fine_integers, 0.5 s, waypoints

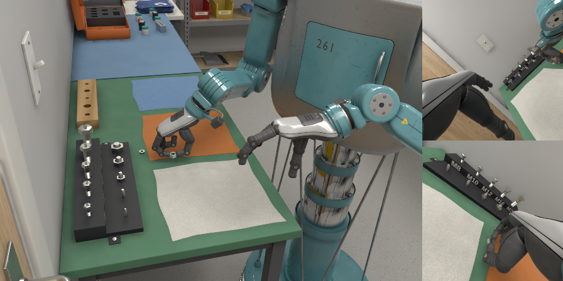R 371 -292 838, 0 0 -100, 68 -73 0, 4, tips 18 33 106, 19 60 108, 7 44 65. L 407 10 983, 32 -27 -91, -69 59 -42, 96, tips 15 12 123, 21 -106 124, 4 -106 125. Base. Camera 971 323 1430, -66 -54 -53, -65 76 4
37067,-29196,83825,-29249,-11442,54,417,1751,3288,10599,1858,5996,10765,661,4415,6518,40727,953,98255,-12245,26372,-5813,9600,1514,1194,12311,2120,-10563,12425,412,-10616,12531,0,0,0

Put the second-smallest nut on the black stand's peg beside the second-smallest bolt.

38893,-29014,86286,-27731,-14792,80,46,1749,3475,10497,1914,5622,10606,663,4425,6520,40722,955,98249,-12245,26372,-5812,9600,1513,1192,12311,2122,-10561,12426,412,-10614,12531,5,-1,0
